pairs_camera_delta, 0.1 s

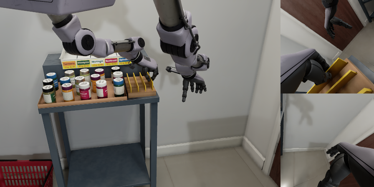R 236 6 1206, 2 89 45, 59 -38 72, 96, tips 15 -12 123, 26 105 124, 5 106 125, -16 106 122, -40 102 103. L 52 -74 1298, 5 73 69, -99 14 -7, 0, tips 14 -41 124, 21 -53 126, 5 -53 124, -11 -40 63, -27 -38 56. Base. Camera 1365, -2 -89 -45

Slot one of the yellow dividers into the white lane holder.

R: position x=+0 y=+0 z=+0 | L: position x=-2 y=-32 z=-15 rotation rx=+0.0 ry=+0.2 rz=+0.1 thumb thumb_x=+7 thumb_y=-40 thumb_z=-24 index index_x=-2 index_y=+24 index_z=-12 middle middle_x=+0 middle_y=+18 middle_z=-10 ring ring_x=+0 ring_y=+0 ring_z=-3 little little_x=+0 little_y=+0 little_z=-2 | base forward=+0 left=+0 turn_left=+0.0
